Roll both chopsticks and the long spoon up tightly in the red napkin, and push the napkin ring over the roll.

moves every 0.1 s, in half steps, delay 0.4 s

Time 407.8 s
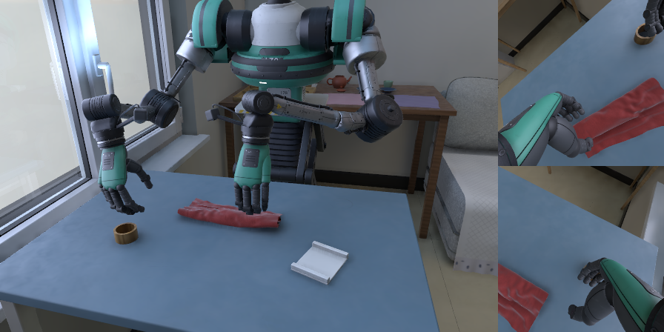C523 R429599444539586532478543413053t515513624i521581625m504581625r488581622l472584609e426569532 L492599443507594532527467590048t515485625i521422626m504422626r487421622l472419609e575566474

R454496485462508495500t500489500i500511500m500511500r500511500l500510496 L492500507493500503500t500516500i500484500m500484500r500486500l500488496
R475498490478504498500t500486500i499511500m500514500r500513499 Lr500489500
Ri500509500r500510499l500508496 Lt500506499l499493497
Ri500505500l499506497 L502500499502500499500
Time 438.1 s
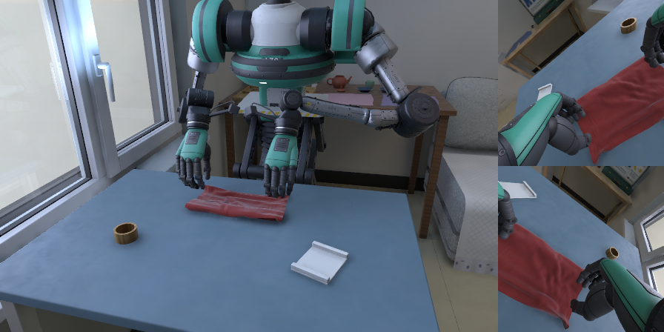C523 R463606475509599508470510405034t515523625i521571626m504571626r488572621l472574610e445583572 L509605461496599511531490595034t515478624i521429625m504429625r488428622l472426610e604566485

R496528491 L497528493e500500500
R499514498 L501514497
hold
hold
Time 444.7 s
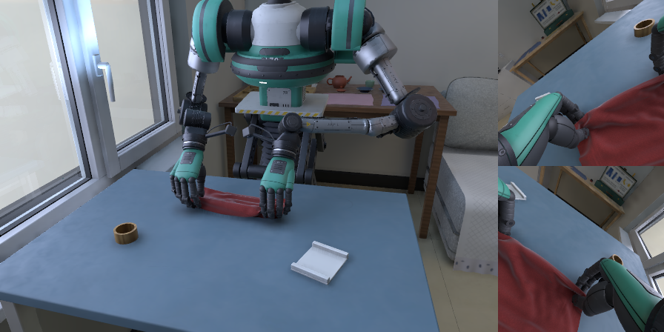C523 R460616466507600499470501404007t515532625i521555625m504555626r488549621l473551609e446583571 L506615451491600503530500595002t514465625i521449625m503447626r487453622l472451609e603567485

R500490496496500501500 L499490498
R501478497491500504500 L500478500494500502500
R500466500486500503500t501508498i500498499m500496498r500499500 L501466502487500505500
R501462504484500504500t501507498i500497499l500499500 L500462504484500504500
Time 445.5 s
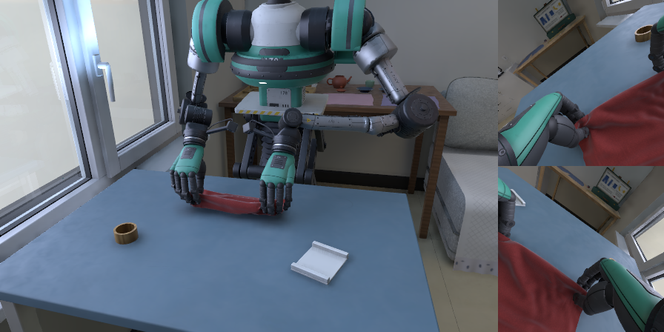C523 R460610465505600492471493405003t515536624i521554624m504554626r488549621l473551609e446583574 L506610450490599497530506595001t515464624i521449625m503448625r487453622l472451609e604567485

hold
hold
hold
hold
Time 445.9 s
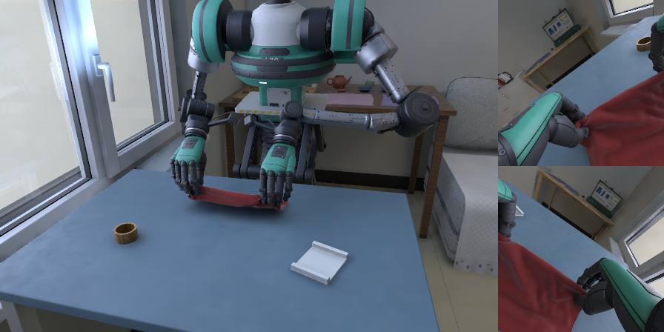C523 R460607465503599486471487405003t515536624i521554624m504554626r488548621l473550609e446582576 L506606450488599491530512595000t515464624i521449625m503448625r487453622l472451609e604567486

hold
hold
hold
hold
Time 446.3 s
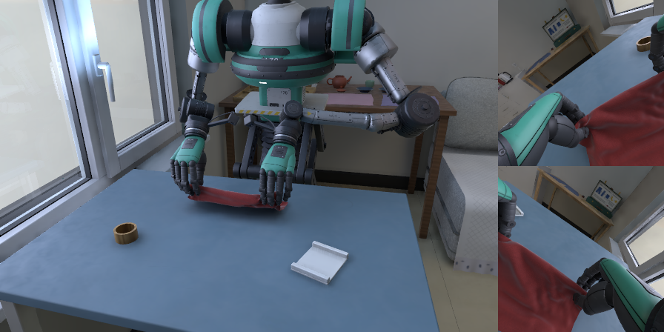C523 R460607465503599486471488405003t515536624i521554624m504554626r488548621l473550609e446582576 L505606450488599491530512595000t515464624i521449625m503448625r487453622l472451609e604567486

hold
hold
hold
hold
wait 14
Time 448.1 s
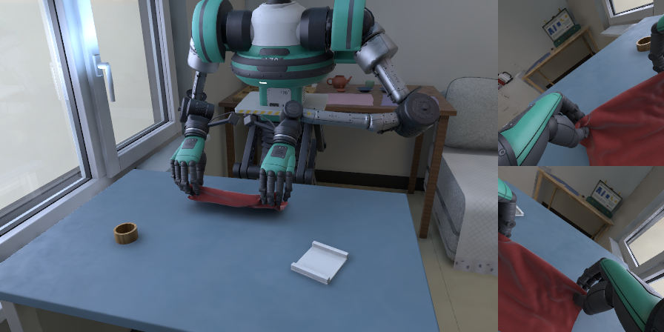C523 R460607465503599486471488405003t515536624i521554624m504554626r488548621l473550609e446582576 L505606450488599492530512595000t515464624i521449625m503448625r487453622l472451609e604567486

hold
hold
hold
hold
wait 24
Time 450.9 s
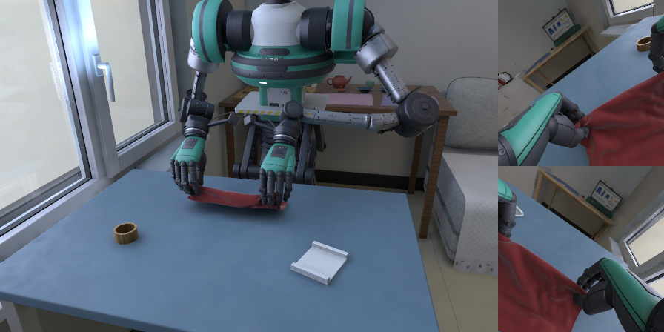C523 R460607465503599486471488405003t515536624i521554624m504554626r488548621l473550609e446582576 L505606450488599492530512595000t515464624i521449625m503448625r487453622l472451609e604567486

hold
hold
hold
hold
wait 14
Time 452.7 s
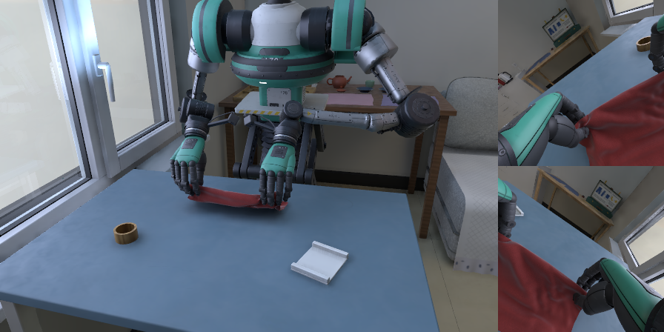C523 R460607465503599486471488405003t515536624i521554624m504554626r488548621l473550609e446582576 L505606450488599492530512595000t515464624i521449625m503448625r487453622l472451609e604567486

hold
hold
hold
hold
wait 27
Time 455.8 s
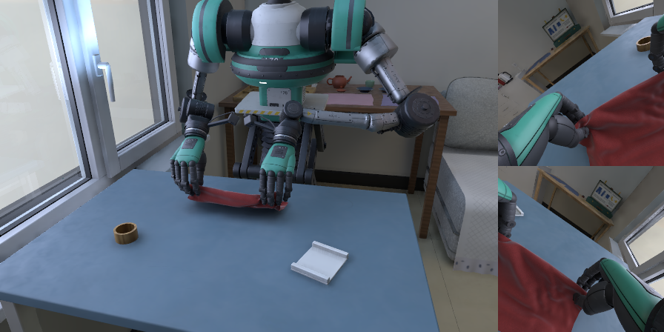C523 R460607465503599486471488405003t515536624i521554624m504554626r488548621l473550609e446582576 L505606450488599492530512595000t515464624i521449625m503448625r487453622l472451609e604567486

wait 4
R496482489496502501500 L496482491496500501500
R492466478493502503500 L492466479493500503500
R492460473491500504500 L492460473491500504500
R491460471491500504500 L491462471491500504500
R490464467490500502500 L488464468491500504500e491490482
R488468462490500502500 L486468463489500504500
R486474456491500504500 L486474458489500504500
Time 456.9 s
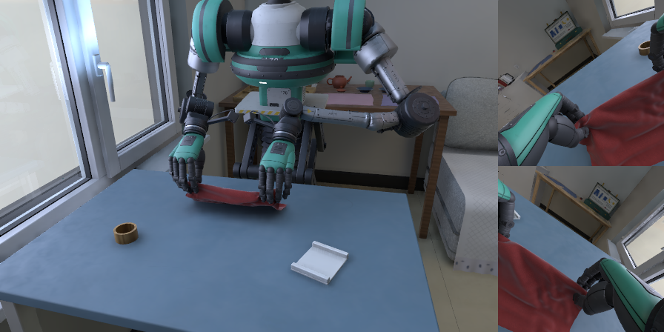C523 R459602462502598482470484406003t515536624i521554624m504554626r488548621l473550609e446583572 L504601447487598488530515594000t515464624i521449625m503448625r487453622l472451609e604566484

R485478454491500504500 L487478454491500504500
R486480452489500504500 L486480452490500502500
R485480454491500504500 L487480454490500502500
R491486471494500500500 L492488473
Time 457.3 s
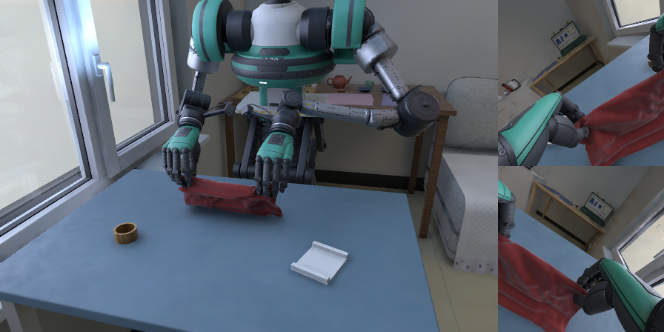C523 R457595454500597475471476407003t515536624i521554624m504554626r488548621l473550609e445584565 L502594439484597480529524593000t515464624i521449625m503448625r487453622l472451609e601564481

L497494493
hold
Lm501503499
Lt501491497i499504499
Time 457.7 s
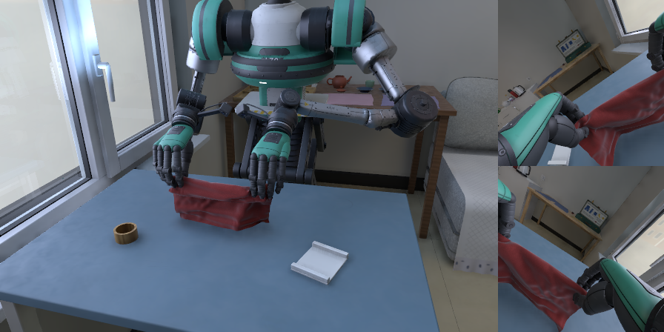C523 R454590444497595469472470409003t515536624i521554624m504554626r488548621l473550609e444584558 L499590429483595474529530591000t515464624i521449625m503448625r487453622l472451609e599563478

L500502500
R498500501 Lt501493498
R498502501 Lt501493498
Lt501492497m500504498
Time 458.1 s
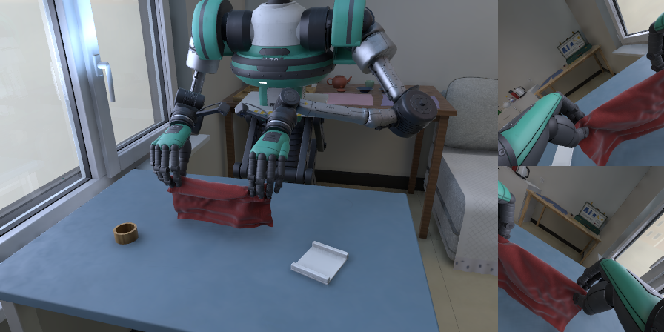C523 R454590443498595468472469409003t515536624i521554624m504554626r488548621l473550609e445584558 L499589429483595474529530591000t515463624i521449625m504448626r487453622l472451609e599563478

Lt501491497i500505498
hold
hold
hold
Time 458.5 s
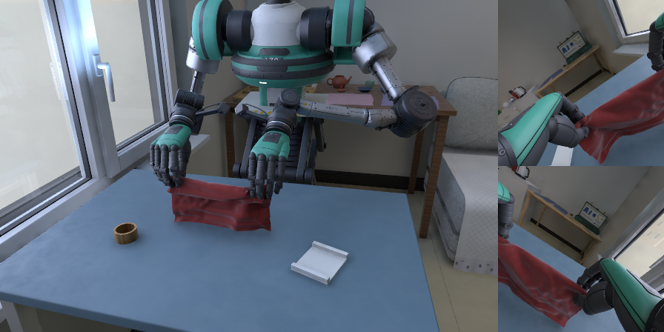C523 R453591443498595468472469409003t515536624i521554624m504554626r488548621l473550609e444584558 L499590429483595474529530591000t515463624i521448626m504448626r487453622l472451609e598564478

hold
hold
hold
hold
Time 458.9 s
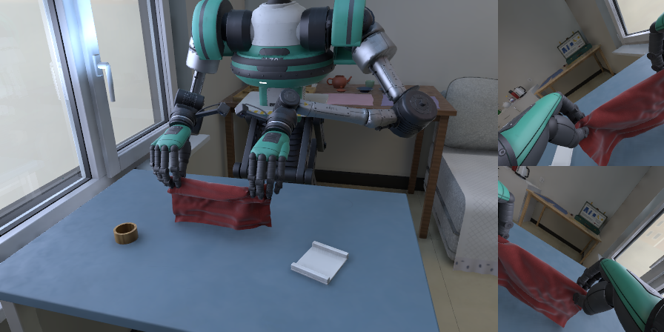C523 R453591443498595468472469409003t515536624i521554624m504554626r488548621l473550609e444584558 L499590429483595474529530591000t515463624i521449625m504448626r487453622l472451609e598564478

hold
hold
hold
hold
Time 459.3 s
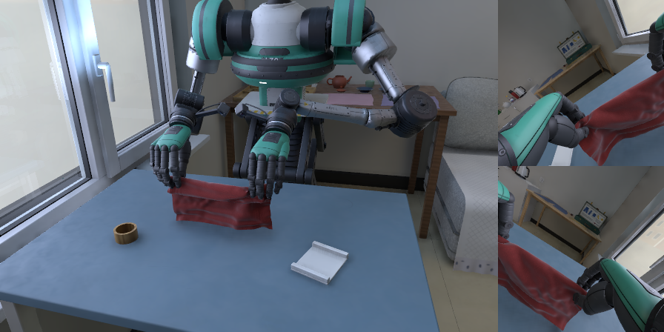C523 R453591443498595468472469409003t515536624i521554624m504554626r488548621l473550609e444584558 L499590429483595474529530591000t515463624i521449625m504448626r487453622l472451609e598564478

hold
hold
hold
hold
